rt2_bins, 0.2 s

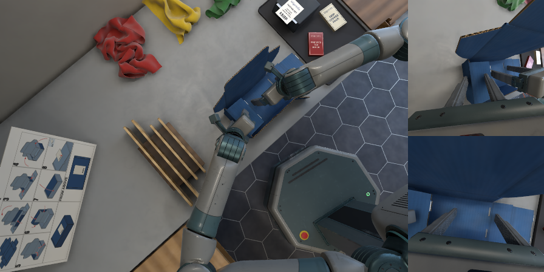R 607 119 777, 21 4 -98, 20 -98 0, 114. L 569 269 829, 30 -42 -86, 17 -86 48, 49. Base. Camera 492 464 1858, 9 -6 -99, -52 -85 0

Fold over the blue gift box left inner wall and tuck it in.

0 128 128 128 128 128 128 26 128 128 117 157 133 128 170 128 128 128
